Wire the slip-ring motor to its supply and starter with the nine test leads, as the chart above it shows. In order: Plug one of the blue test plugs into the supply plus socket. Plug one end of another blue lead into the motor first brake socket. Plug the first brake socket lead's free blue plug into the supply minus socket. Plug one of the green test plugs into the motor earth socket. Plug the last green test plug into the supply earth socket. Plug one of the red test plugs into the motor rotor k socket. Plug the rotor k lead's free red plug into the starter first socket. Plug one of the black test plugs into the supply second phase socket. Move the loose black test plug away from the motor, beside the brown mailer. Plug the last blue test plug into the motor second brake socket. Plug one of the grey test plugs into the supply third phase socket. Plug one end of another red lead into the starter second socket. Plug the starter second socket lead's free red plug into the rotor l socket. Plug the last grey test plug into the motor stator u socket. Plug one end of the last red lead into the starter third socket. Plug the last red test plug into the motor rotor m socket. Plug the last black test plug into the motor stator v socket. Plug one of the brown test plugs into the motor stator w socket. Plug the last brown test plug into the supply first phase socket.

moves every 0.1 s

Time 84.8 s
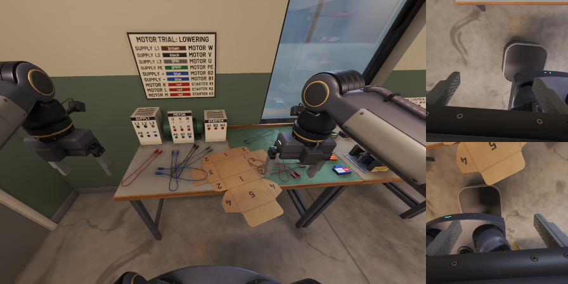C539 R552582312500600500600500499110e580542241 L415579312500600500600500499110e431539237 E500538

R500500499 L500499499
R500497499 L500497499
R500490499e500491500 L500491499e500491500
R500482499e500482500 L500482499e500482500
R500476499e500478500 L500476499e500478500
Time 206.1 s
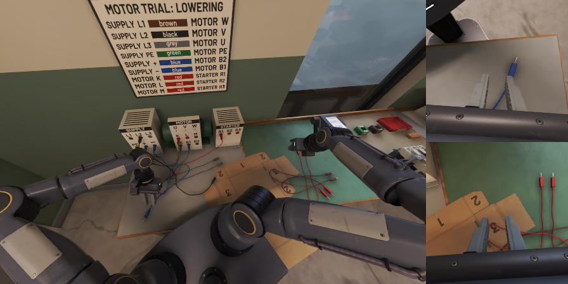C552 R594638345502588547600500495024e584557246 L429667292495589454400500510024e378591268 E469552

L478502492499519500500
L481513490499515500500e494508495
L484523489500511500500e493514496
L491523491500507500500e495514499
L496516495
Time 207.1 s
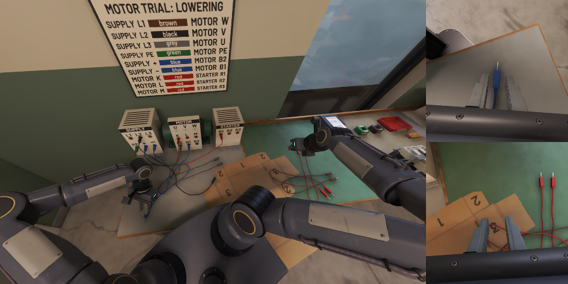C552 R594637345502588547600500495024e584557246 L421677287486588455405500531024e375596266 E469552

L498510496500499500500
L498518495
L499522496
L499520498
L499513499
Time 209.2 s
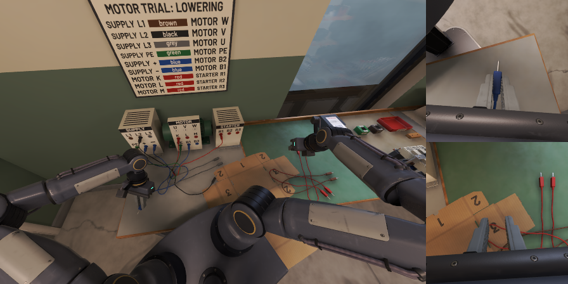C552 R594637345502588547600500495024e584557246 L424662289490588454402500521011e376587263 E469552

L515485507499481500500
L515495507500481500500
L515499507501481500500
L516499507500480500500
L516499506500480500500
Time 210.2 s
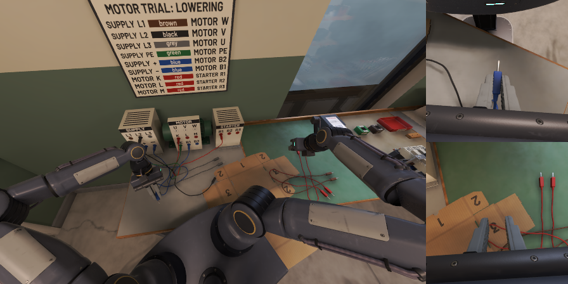C552 R594637345502588547600500495024e584557246 L441659297523588458412500452011e378585265 E469552

L515498508500480500500e500497498
L515498508500481500500
L515498508501481500500
L515498507501481500500
L515498508500481500500
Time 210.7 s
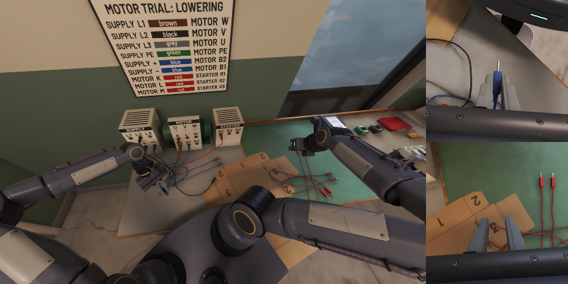C552 R594637345502588547600500495024e584557246 L449658302535588469435500424011e379583264 E469552

L514498509500481500500
L513498509500481500500
L513499510500481500500
L513499511501481499500
L513498512501481500500
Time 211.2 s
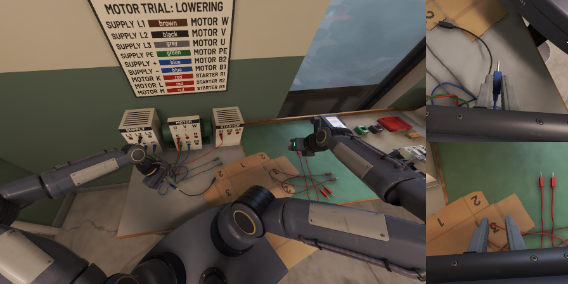C552 R594637345502588547600500495024e584557246 L456658308544588484466500406011e380579263 E469552

L512498513500481500500
L512498514500481500500
L511498514501481500500
L511498514501480500500
L511498515500480500500
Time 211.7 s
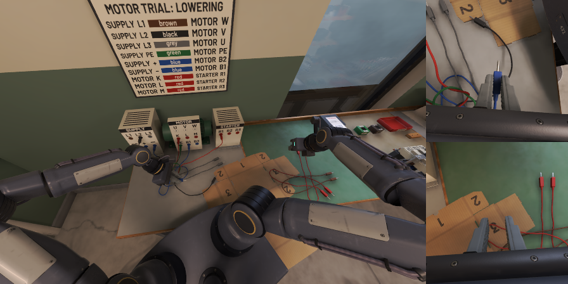C552 R594637345502588547600500495024e584557246 L462657316547588501501500400011e385573264 E469552

L511498515500481500500
L511498515500481500500e513489505
L510498515500481500500
L510498515501481500500
L510498516501480500500
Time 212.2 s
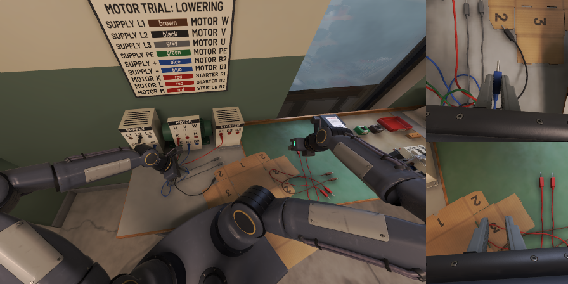C552 R594637345502588547600500495024e584557246 L468656324544588515533500406011e393566267 E469552

L510499515500481500500
L509498515500481500500
L509498515500481500500
L509498514501481500500
L509498514501480500500
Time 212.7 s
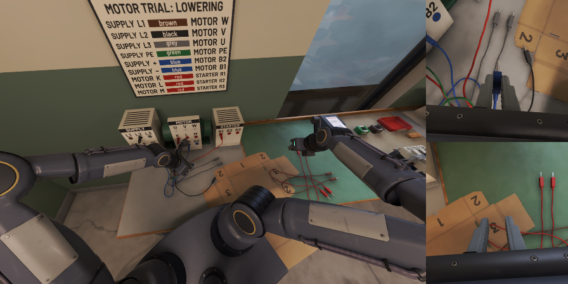C552 R594637345502588547600500495024e584557246 L474656333535588531566500425011e408557270 E469552

L509498514500481500500
L508498515500481500500
L507500515500480500500
L506501515500480500500
L505502514500481500500
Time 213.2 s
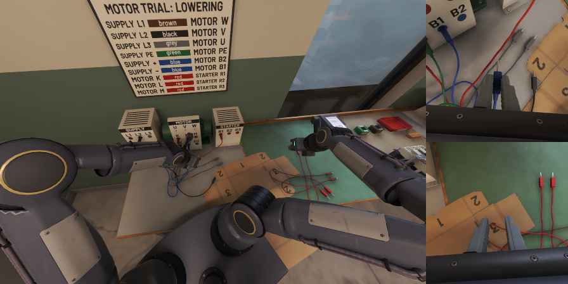C552 R594637345502588547600500495024e584557246 L478656342522588541588499453011e429550272 E469552

L504504515500480500500
L503506515500480500500
L502508515501481500500
L500510516500481500500
L499511517500481500500
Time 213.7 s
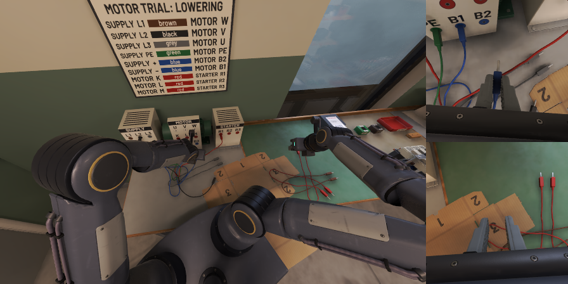C552 R594637345502588547600500495024e583556246 L479660350508588546599499484011e451550275 E469552

L498513517500481500500
L497519521500482501500
L497523527500485501500
L496525530500491500500
L495522530
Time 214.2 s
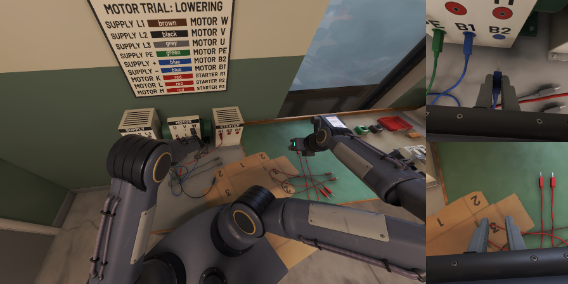C552 R594637345502588547600500495024e583556245 L477672364494589546599500513011e464562284 E469552

L495513523
L497504515
L499499507
L500499502
hold
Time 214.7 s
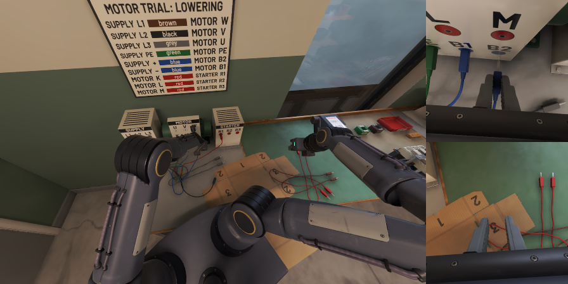C552 R594637345502588547600500495024e583557245 L477674371494589546599500513011e462568289 E469552

hold
L499499499
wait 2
L499499501499500500500
L499498504497500500500
L498499507
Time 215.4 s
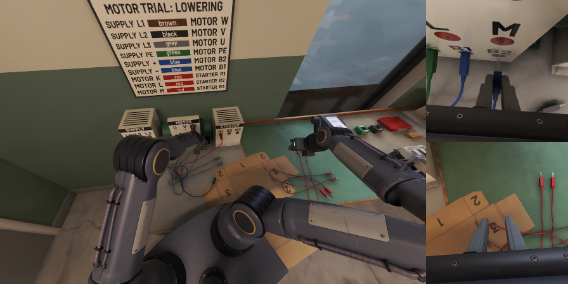C552 R594637345502588547600500495024e583557245 L476674372494590544599500513011e460569290 E469552

L497499508498500499500
L498499510
L498499512500500500500
L498499513
L497499514
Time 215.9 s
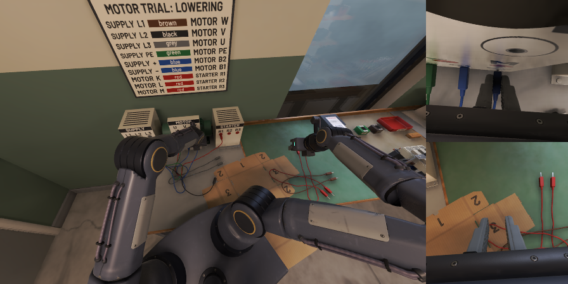C552 R594637345502588547600500495024e583557246 L476674377495591542599500513011e457573294 E469552

L497499516
L497499516
L497499517
L497499516
L497499512
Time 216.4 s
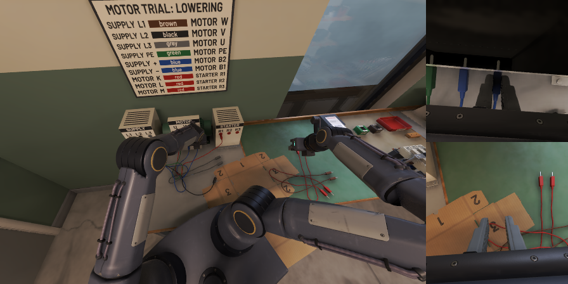C552 R594637346502588547600500495024e584557247 L476674379494592539599501513011e456576297 E469552

L498499507
L499499503
L499499499
L499499499
hold
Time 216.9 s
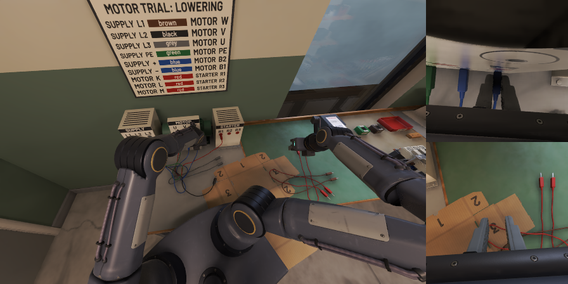C552 R594637345502588547600500495024e583557245 L476674377495591542599500513011e457574294 E469552

hold
L499498499501500500513
hold
hold
hold
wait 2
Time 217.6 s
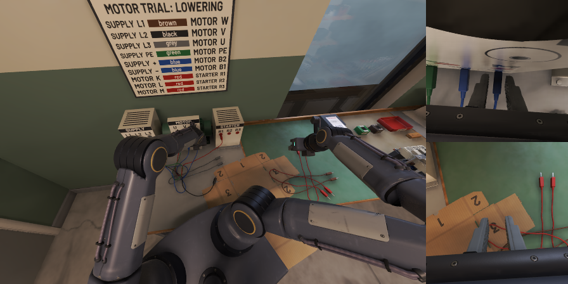C552 R594637345502588547600500495024e583556245 L475674377495590542599500513024e457573294 E469552

L500497498
L501492497
L501481496
L501470493
L501462490e491477486
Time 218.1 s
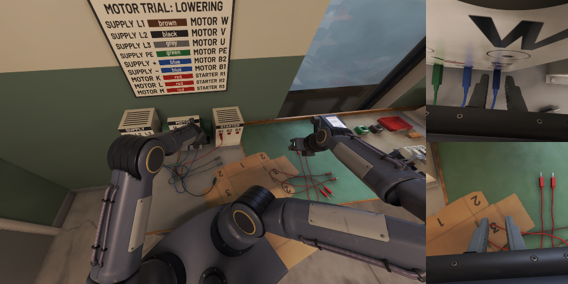C552 R594637345502588547600500495024e583557245 L476667376495590543599500513024e457568291 E469552

L501456490
L502457489500502500500
L506459487500505500500
L511470486500510500500
L515487486500515500500
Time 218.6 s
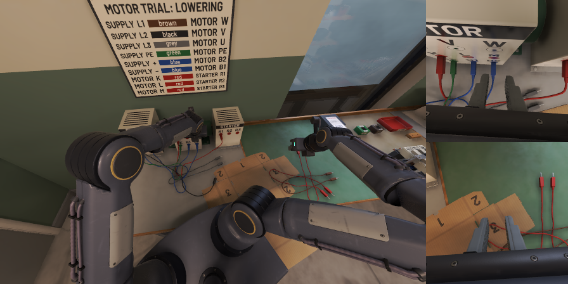C552 R594638345502588547600500495024e583557246 L479646370498590543600500505024e451556282 E469552

L518498487501518500500
L518503488501519500500
L519503487501519500500
L519503487501519500500
L519503487500519499500
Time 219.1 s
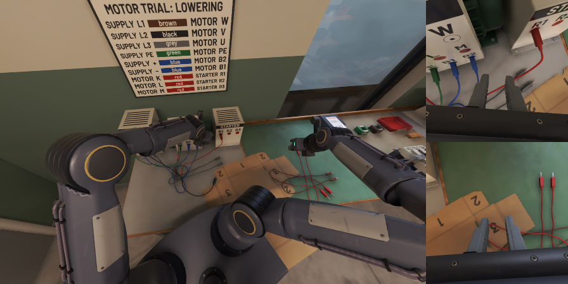C552 R594637345502588547600500495024e584557245 L489647364513590543596501471024e446555281 E469552

L519503486500519499500
L518503486501519499500
L518503486501519500500
L519503486501519500500
L519503486500519499500
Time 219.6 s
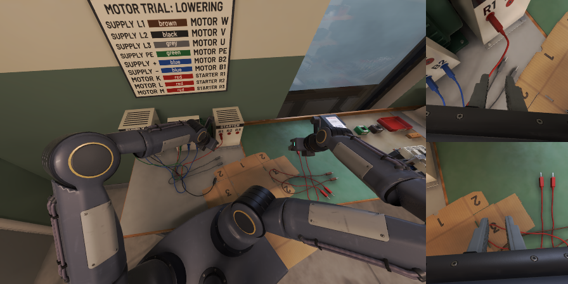C552 R594637345502588547600500495024e584557245 L499648357527589537579501439024e439557283 E469552

L518502486500519499500
L518502486500519499500
L517509486500518499500
L516520488501518499500
L512534493501514499500
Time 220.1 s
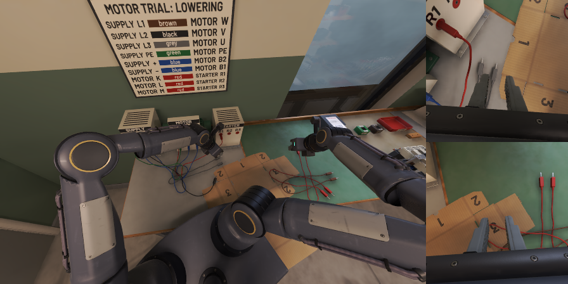C552 R594637345502588547600500495024e584557245 L509653350539588525554500416024e434565289 E469552

L506546499500507500500
L501550505500502500500
L498552509
L494544516
L490529524
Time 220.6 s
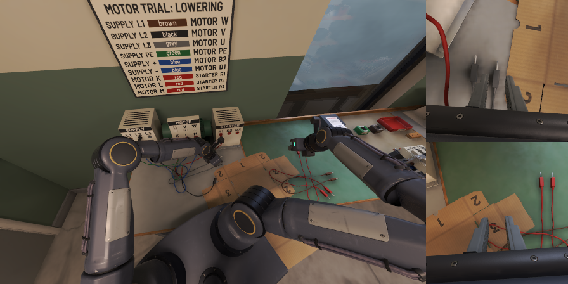C552 R594637345502588547600500495024e583557245 L510677353541588522548500412024e437582299 E469552

L489515525
L491506519
L495500511
hold
hold
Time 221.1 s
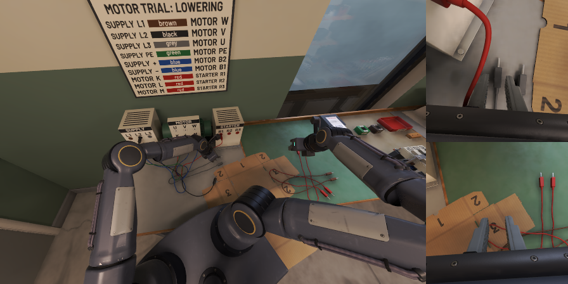C552 R594638345502588547600500495024e584556245 L506683363541588523548500412024e435590302 E469552

hold
L503498499500500500497
L506499500
L506505500
L503511500
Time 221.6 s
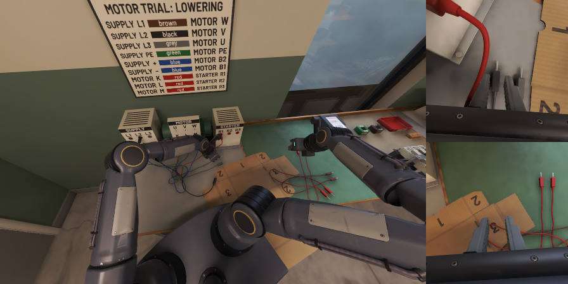C552 R594638345502588547600500495024e583556245 L508684363541588523548500413021e437591302 E469552

L500511499
L500508499
hold
hold
L500500499
L500500499500500500479
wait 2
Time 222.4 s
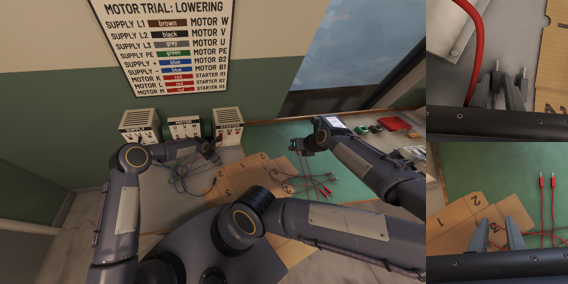C552 R594638345502588547600500495024e584557245 L508687363541588523548500413021e438593303 E469552

hold
hold
hold
L500498497
L500494493
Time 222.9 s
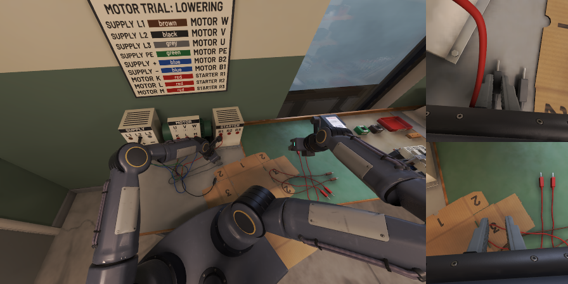C552 R594638345502588547600500495024e584557245 L508687363541588523548500413011e437593303 E469552

L502489488
L507485481
L508476481
L502463488
L497451494e489473487
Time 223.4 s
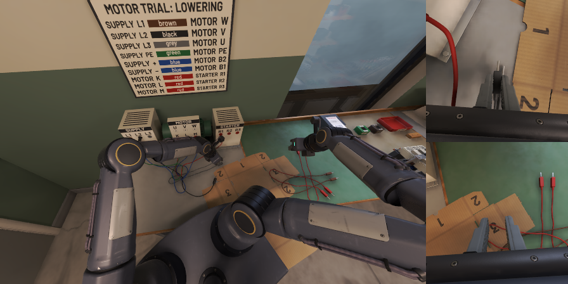C552 R594638345502588547600500495024e583556245 L510676356541588523549500413011e437581299 E469552

L496449497
L493448497500499500500
L490449495500496500500
L481457492500492500500
L471468490500486500500
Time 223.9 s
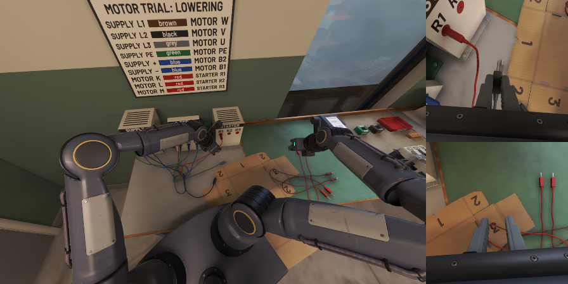C552 R594638345502588547600500495024e583557245 L505650354539588526554500416011e431566289 E469552

L464481489500482500500
L462487489500480500500
L462491488500480500500
L462492489500481500500
L460492489500481500500
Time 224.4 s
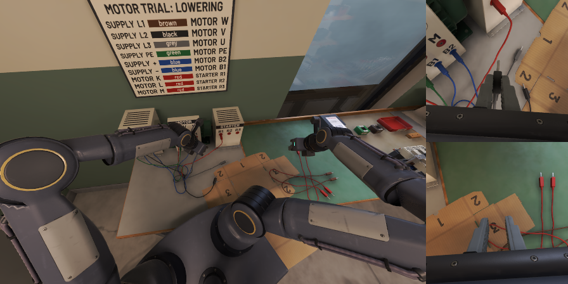C552 R594637345502588547600500495024e584557246 L488644349530588537578500437011e427551274 E469552

L457492490499481500500
L456493491500481501500
L452493492500480501500
L450493494500480500500
L446495495500481500500
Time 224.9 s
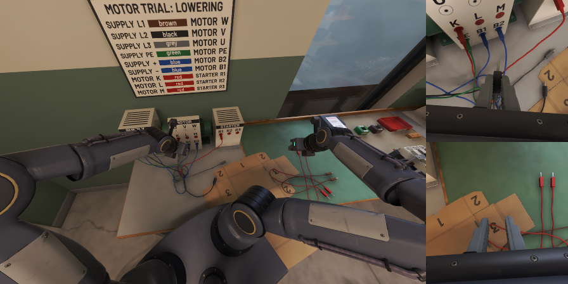C552 R594637345502588547600500495024e584557246 L461639345513588545596500472011e426543261 E469552

L442496496500481500500
L440496498500481500500
L441497501499482501500
L442499504499484501500
L448504511500488500500
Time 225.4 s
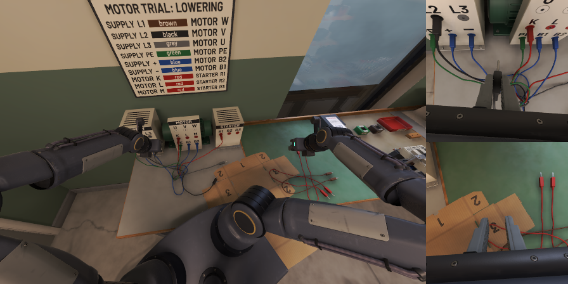C552 R594637345502588547600500495024e584557246 L431638345498589546600500505011e421541255 E469552

L456512521500492500500
L469519529500496500500e486520529
L484523532e491523533
L494518527e497519527
L498508519e500513517
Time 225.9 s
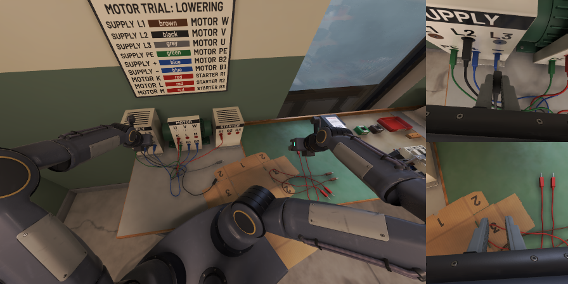C552 R594638345502588547600500495024e584557245 L417647358494589546599500512011e416551268 E469552

L499500510e500506508
L500499504e500503504
L500499501e500501502
hold
hold
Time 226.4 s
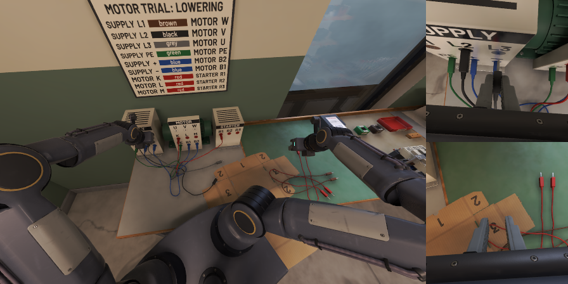C552 R594638345502588547600500495024e584557246 L416648363494589546599500512011e415553271 E469552

L499499502
L498498505
L498499507
L498499508
L498499510
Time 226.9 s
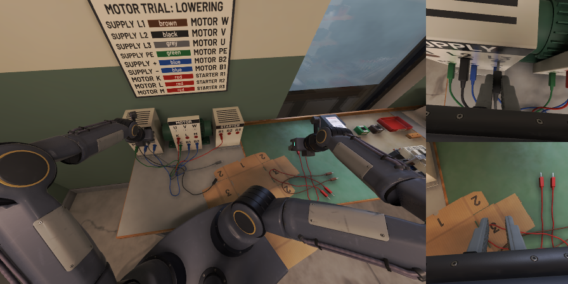C552 R594638345502588547600500495024e584557246 L416648366494589546599500512011e415555273 E469552

L498499512
L498499514
L498499515
L497499517
L497500519
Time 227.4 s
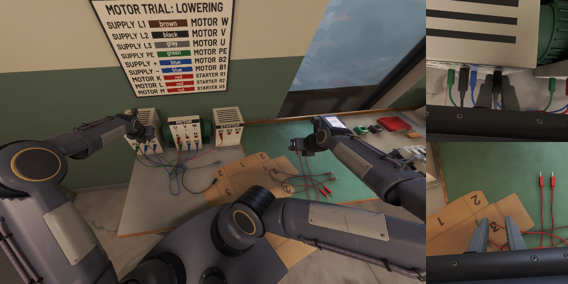C552 R594637346502588547600500495024e584557247 L415648371494590544599500512011e415558277 E469552

L497499516
hold
L498499512
L498499507
L499499503
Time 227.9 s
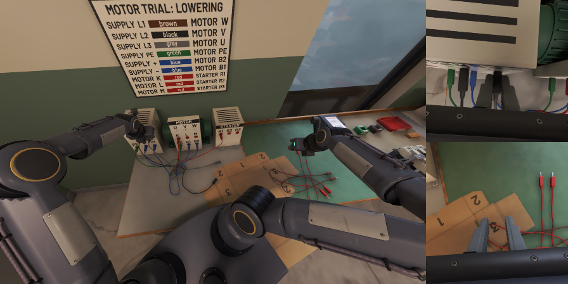C552 R594637346502588547600500495024e584556247 L415648371495590544599500512011e415558277 E469552

L500499499
L500499498
hold
hold
L500499499500500500513
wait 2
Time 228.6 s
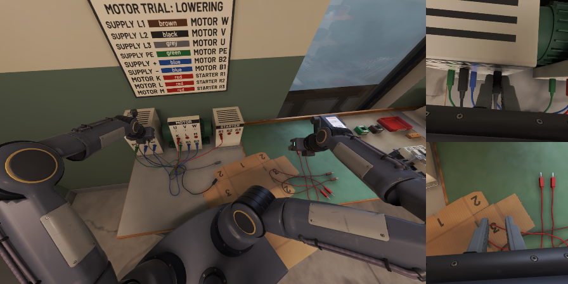C552 R594637345502588547600500495024e584557246 L415648370494589546599500513011e415557275 E469552

hold
hold
hold
L500498498
L500493496
L500487494
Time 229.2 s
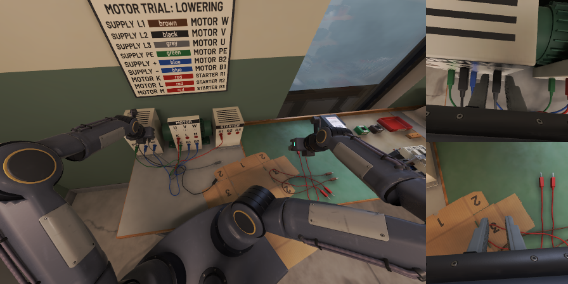C552 R594638345502589546600500495024e584557245 L415647369494589546599500513024e415556274 E469552

L501476490
L504467487500501500500
L514468484500505500500
L526476484500511500500
L537491486500515500500
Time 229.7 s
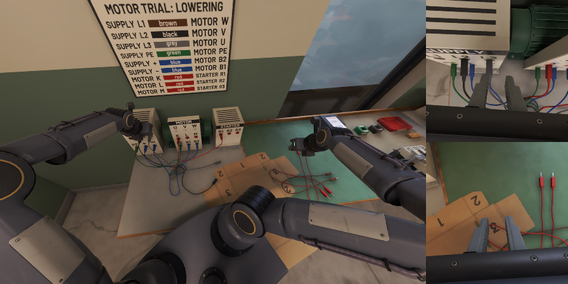C552 R594638345502588547600500495024e584557246 L421633363498589546600500504024e416549265 E469552

L542505489500518500500
L544511491500519500500
L544512491500519500500
L545511491500519499500
L545511491500520499500
